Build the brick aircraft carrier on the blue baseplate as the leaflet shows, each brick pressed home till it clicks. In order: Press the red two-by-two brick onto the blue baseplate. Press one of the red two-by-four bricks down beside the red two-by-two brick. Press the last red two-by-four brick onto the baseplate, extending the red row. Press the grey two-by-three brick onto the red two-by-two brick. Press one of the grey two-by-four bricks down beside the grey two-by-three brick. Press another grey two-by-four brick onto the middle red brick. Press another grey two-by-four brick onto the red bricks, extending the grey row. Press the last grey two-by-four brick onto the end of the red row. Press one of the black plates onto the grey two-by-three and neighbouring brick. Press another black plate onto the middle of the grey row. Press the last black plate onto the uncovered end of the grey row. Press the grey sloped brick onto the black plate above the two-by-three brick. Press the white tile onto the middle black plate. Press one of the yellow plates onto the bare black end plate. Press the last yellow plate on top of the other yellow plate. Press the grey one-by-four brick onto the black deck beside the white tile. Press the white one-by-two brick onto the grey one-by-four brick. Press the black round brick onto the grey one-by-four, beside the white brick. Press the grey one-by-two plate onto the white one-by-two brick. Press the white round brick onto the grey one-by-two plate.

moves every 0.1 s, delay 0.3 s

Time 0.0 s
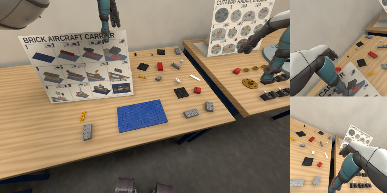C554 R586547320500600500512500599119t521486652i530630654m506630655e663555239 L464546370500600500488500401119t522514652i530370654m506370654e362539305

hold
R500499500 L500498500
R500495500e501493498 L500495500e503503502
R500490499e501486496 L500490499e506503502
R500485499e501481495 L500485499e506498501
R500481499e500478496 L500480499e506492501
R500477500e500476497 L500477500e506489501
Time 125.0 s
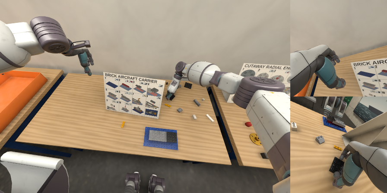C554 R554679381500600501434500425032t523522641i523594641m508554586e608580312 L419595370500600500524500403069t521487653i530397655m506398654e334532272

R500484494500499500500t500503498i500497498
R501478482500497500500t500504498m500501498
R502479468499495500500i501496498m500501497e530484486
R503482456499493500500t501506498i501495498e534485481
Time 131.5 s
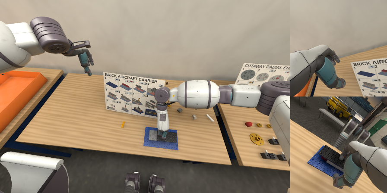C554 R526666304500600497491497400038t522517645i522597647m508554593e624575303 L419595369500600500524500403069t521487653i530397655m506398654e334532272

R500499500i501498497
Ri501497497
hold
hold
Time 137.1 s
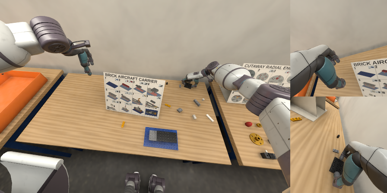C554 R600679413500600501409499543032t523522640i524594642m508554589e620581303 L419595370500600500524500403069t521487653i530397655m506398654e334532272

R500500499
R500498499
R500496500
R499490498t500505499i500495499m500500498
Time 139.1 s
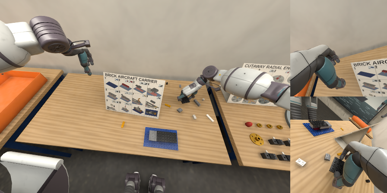C554 R573663358501600501404501471033t524522638i524595639m509556579e648567279 L419595370500600500524500403069t521487653i530397655m506398654e334532272

R473496467499481500500
R473497468499481500500
R472497468499481500500
R470497470499481500500
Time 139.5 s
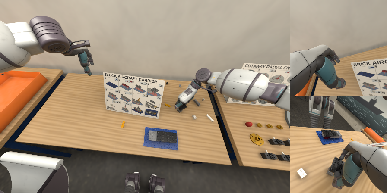C554 R563661343500600502417501445033t524522638i524595639m509556579e647566281 L419595370500600500524500403069t521487653i530397655m506398654e334532272

R469497470499481500500
R468497470499482500500
R466497470499482500500e483502521
R464498470499481500500
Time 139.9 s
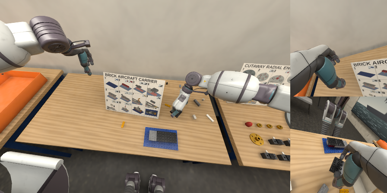C554 R550660330500600501435501424033t524522638i524595639m509556579e643568285 L419595370500600500524500403069t521487653i530397655m506398654e334532272

R462498470499481500500
R459499468499482500500
R458500467499482500500
R458502466500483500500
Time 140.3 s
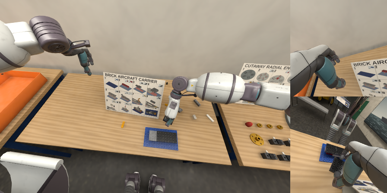C554 R535659317500600501459501409033t524522638i524595639m509556579e635569294 L419595369500600500524500403069t521487653i530397655m506398654e334532271

R459504468500486500500
R465507472499489500500e467511520
R473510478499492500500
R484513487
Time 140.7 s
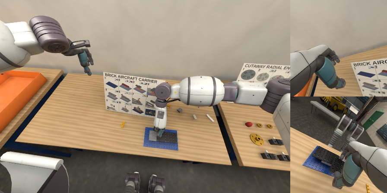C554 R517659302500600501482501402033t524522638i524595639m509556579e621575305 L419595369500600500524500403069t521487653i530397655m506398654e334532271

R493515494
R499509499
R500503500
hold
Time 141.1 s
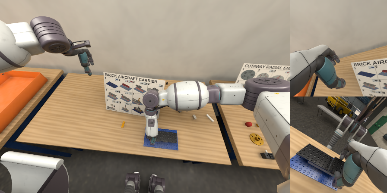C554 R509665296501600500490500401033t524522638i524595639m509556579e612580309 L419595370500600500524500403069t521487653i530397655m506398654e334532272

hold
R500502500500500497500
R501504499500499495500
R501504499
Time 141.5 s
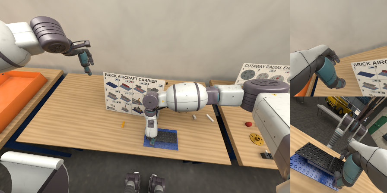C554 R509666296500600500489500401033t524522638i524595639m509556579e612580309 L419595370500600500524500403069t521487653i530397655m506398654e334532272

R501503500500500498500
R501502500
R500502499
R500504500
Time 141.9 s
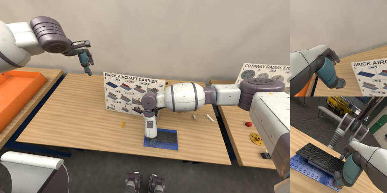C554 R510668296505600500490501400033t524522638i524595639m509556579e610580310 L419595370500600500524500403069t521487653i530397655m506398654e334532272

R500506500
R500506500
hold
hold
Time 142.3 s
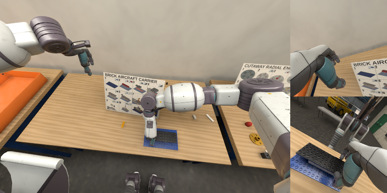C554 R510668296506600500490501401034t524521637i524595638m509556579e609581311 L419595370500600500524500403069t521487653i530397655m506398654e334532272

R500501500
R500497500
hold
R500499500500500501500
R500502499
R501502499
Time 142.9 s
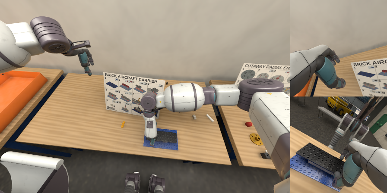C554 R510667296506600500490501400034t524521638i524595639m509556579e609580311 L419595370500600500524500403069t521487653i530397655m506398654e334532272

hold
R501501499
R500501499
R499501500
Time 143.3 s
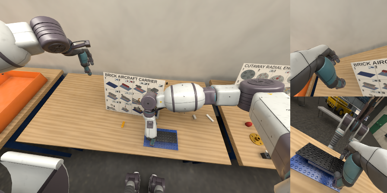C554 R510668296505600500490501400033t523521638i524595639m509556579e610581310 L419595370500600500524500403069t521487653i530397655m506398654e334532272

R498501501
R499501502
R501501501
hold
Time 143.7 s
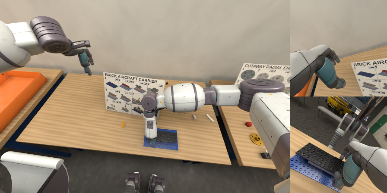C554 R510668296505600500490500400033t524521638i524595639m509556579e610581310 L419595370500600500524500403069t521487653i530397655m506398654e334532272

hold
R500502500
R500504500
R500506500
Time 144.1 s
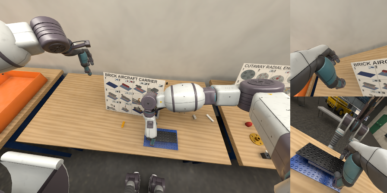C554 R510668296505600500490500401033t524521638i524595639m509556579e610581310 L419595370500600500524500403069t521487653i530397655m506398654e334532272

hold
hold
R500503500t499507499i501494499m500500499
R500502500t500502500i501498500
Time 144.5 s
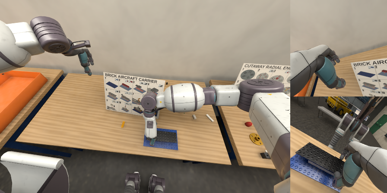C554 R510668296505600500490501400034t524521637i524595639m509556579e610581310 L419595370500600500524500403069t521487653i530397655m506398654e334532272

R500501500t500500501i500500501m500500501
R500500500t499499502i499501502m500500501
Rt498499502i499502503
R500499500t498499502i499502503
R500494500t497496506i499503505
R500488501t498497506i499503506
R502484507500500501500t500498504i499502504m500499504
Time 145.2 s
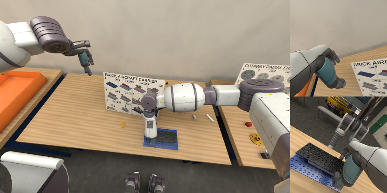C554 R510668296505600500490501401036t523520639i523596641m509556580e610581310 L419595370500600500524500403069t521487653i530397655m506398654e334532272

R504483514500501502500i500500501m500499508
R505490519500501503500m500498509
R505499519500500503500m500500507
R504506514m500500505
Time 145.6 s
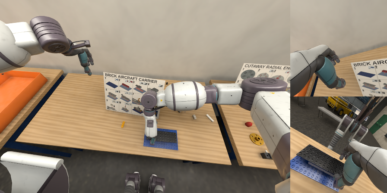C554 R510663298504600500490501401040t521517645i522600647m509555582e612577310 L419595370500600500524500403069t521487653i530397655m506398654e334532272

R502508509501500501500m500501504
R501508504e499500501
R500508501
R499513500
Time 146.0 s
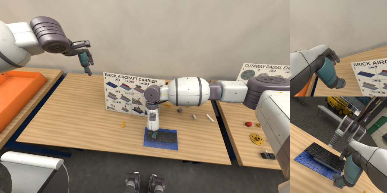C554 R512662305500600500489500401039t522517645i522599646m509554591e613577309 L419595370500600500524500403069t521487653i530397655m506398654e334532272

R499519501
R499522502
R499523502i499503502
R500522502i498504504
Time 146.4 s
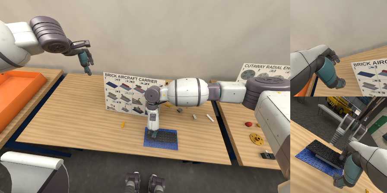C554 R512666306500600500490500401038t522517645i523597645m509555593e612578310 L419595370500600500524500403069t521487653i530397655m506398654e334532272

R500520502i498505505
R500512501i498506506
R501503500i498507507
R501494499
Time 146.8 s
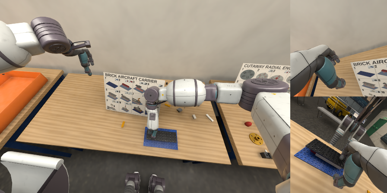C554 R512667306500600495490495401038t521517645i523596642m509555593e611580310 L419595370500600500524500403069t521487653i530397655m506398654e334532273

R501489499i498508504
R500491499i499506502
R500495500i500500499
Ri501496497
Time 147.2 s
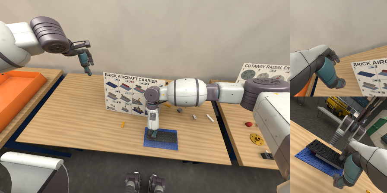C554 R512665305500600498490498401040t521517645i521601649m509555593e613578309 L419595369500600500524500403069t521487653i530397655m506398654e334532271

hold
R501499501t501501497i501497498
R504495503500504500500t502505492i501496494
R510490507500508500500t502505492i502495492
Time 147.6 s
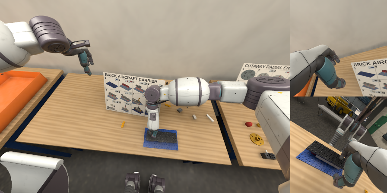C554 R512663305500600501489501401040t522517645i522601648m509555593e613577310 L419594370500600500524500403069t521487653i530397655m506398654e334532272

R520488514500512500500t502505492i502496492
R528490521500516500500t501504495i502496493
R535493527499518500500t500503497i501496496
R539497530499518500500t500500502i500499500e532488476
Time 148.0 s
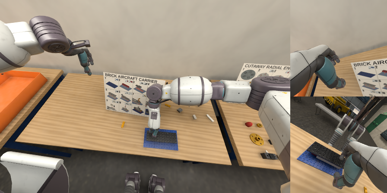C554 R515660307500600501482501402032t524522637i523595640m509555593e620574306 L419595370500600500524500403069t521487653i530397655m506398654e334532271

R541499532500518501500t500502500i500497499m500500497e530488476
R541501532501518500500t500500499i500499499m500499500
R541504531500517500500t500499500i500500499
R540505531500517500500t500504498i500496499m500500499
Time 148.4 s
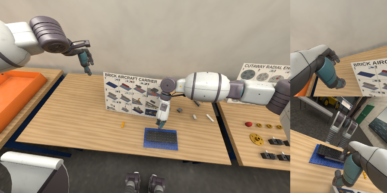C554 R530657319500600500457500410028t524525635i525592636m509555593e633569296 L419595370500600500524500403069t521487653i530397655m506398654e334532272

R540509531500518500500t500501499i500500501m500501501
R539512530500518500500t500501499
R538516529501517500500i500502500
R534519527501517499500
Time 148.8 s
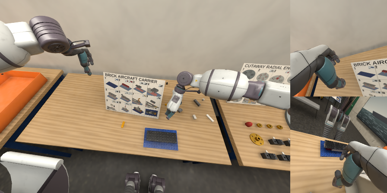C554 R548658333500600500435500424024t524527634i525589635m509554591e642568287 L419595370500600500524500403069t521487653i530397655m506398654e334532272

R526523520501515499500
R518524514501512500500
R509522507501507500500
R503517502501503500500
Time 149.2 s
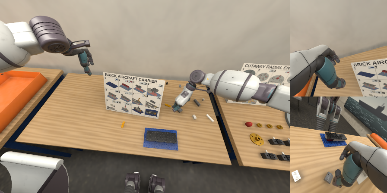C554 R563666345500600500417500444025t524527633i525590635m509555593e645570282 L419595370500600500524500403069t521487653i530397655m506398654e334532272

R500510500
hold
hold
hold
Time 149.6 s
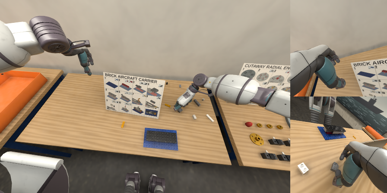C554 R567674348500600500412500452025t524527633i525590635m509555593e644574281 L419595370500600500524500403069t521487653i530397655m506398654e334532271

R499505500500500499500
R499510500500499499500e496501505
R499512499
R500510500t500502500i500499500
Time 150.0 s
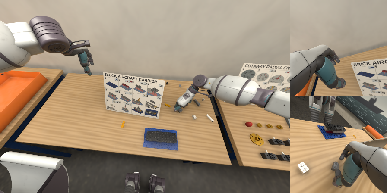C554 R567675348500600501413500452025t524527633i525590635m509555593e644574281 L419595370500600500524500403069t521487653i530397655m506398654e334532272

R499508499t500505500i500495500
R499505500
Ri500495500
Rt500502500i500495500
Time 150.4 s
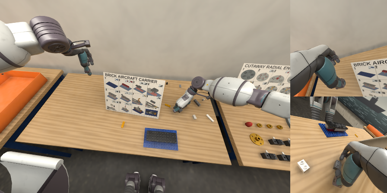C554 R566679348500600500413501451023t524528633i525589635m509555593e643575282 L419595370500600500524500403069t521487653i530397655m506398654e334532272

hold
Rt500502500i500496500
Rt500499500i500500501
Rt501504498i501495498m500499498
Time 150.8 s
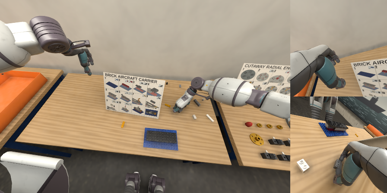C554 R566680348500600501413501451016t524532633i526583635m509555593e642575283 L419595370500600500524500403069t521487653i530397655m506398654e334532272

R501501500t501511496i502489495m500499496
Rt502516494i503484492
R500500500m500500496
Rt501516495i503483493m500500496
R500495500m500500496
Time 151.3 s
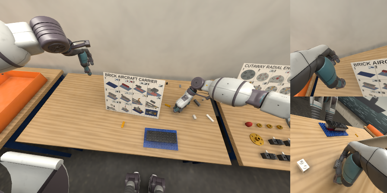C554 R566680348500600501413501451013t524534632i526581635m509554590e642575283 L419595370500600500524500403069t521487653i530397655m506398654e334532272

R499488499499499500500m500500496
R497479494499495500500m500500496
R493473486500489500500
R490473477500485501500m500500496
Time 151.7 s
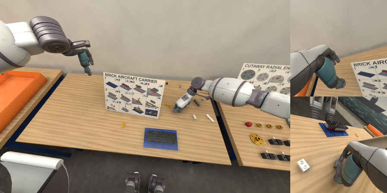C554 R566679348501600500413501451012t524534633i526581635m509554586e643574282 L419595370500600500524500403069t521487653i530397655m506398654e334532272

R488477470499484501500
R486482465499483500500
R484487463499483500500m500501498
R483490462499483500500e500495502
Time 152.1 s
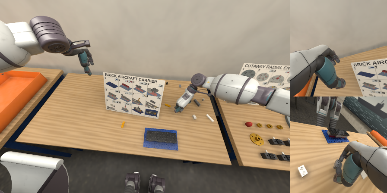C554 R563668340500600501422500437012t524534633i526581636m509554581e646570281 L419595370500600500524500403069t521487653i530397655m506398654e334532272

R483492461498482501500e499496504
R483494462499482501500
R483497461498483500500
R484498462499483500500
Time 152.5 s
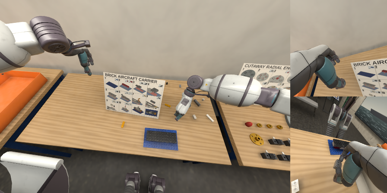C554 R556662324500600500441500419013t524534633i526581636m509555579e646567281 L419595370500600500524500403069t521487653i530397655m506398654e334532272

R484499463499483500500
R485502466499483500500
R486504470498483500500e488505514
R489507477498486500500
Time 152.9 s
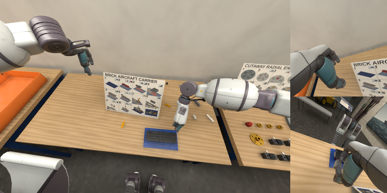C554 R550661308499600500464500407013t524534633i526581636m509555579e644569283 L419595370500600500524500403069t521487653i530397655m506398654e334532271

R494510487499491500500
R498510495499495500500
R500505499
R500501500500500500500
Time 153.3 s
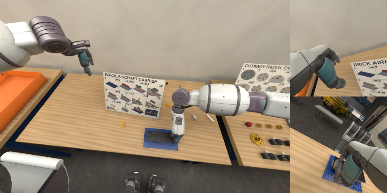C554 R545663296500600498485498401013t524534633i526581636m509555579e640571288 L419595370500600500524500403069t521487653i530397655m506398654e334532271

hold
R500500500
R500501500500501499500
R499502500
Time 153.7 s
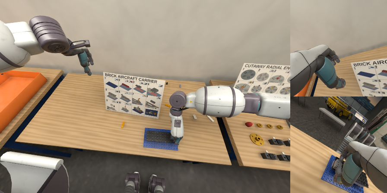C554 R544665295500600498488498401013t524534633i526581636m509555579e639572288 L419595370500600500524500403069t521487653i530397655m506398654e334532271

R499503500501501499500
R499503500501501499500
R500502500
R500502500
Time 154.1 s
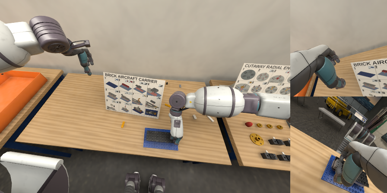C554 R544666295501600498487498401013t524534633i526581636m509555579e639573288 L419595369500600500524500403069t521487653i530397655m506398654e334532271

R500505501
R500511501
R500512501
R500510501
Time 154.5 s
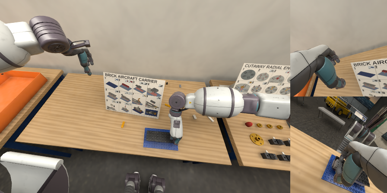C554 R544667296502600499486499401013t524535633i526581636m509555579e639573289 L419595370500600500524500403069t521487653i530397655m506398654e334532272

hold
hold
hold
R500504501t500508498i501491497
R501501500t500500501i500499500
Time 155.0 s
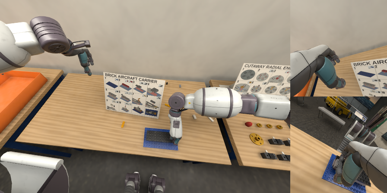C554 R544668296501600498486499401013t524534632i526581635m509555579e638574289 L419595370500600500524500403069t521487653i530397655m506398654e334532272

R501499500t500499500i500501500
R501498500
Rt500498500i500501500
R500497500
R501490500500501500500t501496499i500503499
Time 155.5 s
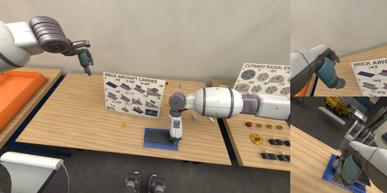C554 R544667295502600499486499401015t524534633i526582635m509555579e639573288 L419595369500600500524500403069t521487653i530397655m506398654e334532271

R505483502500504500500t500499500i500500499m500499514
R519482508500510500500t500505499i500495498m500499513
R534485514500515501500t501513498i502488497m500500507
R545490519500518501500t500501501i500499501m500501504e530480464
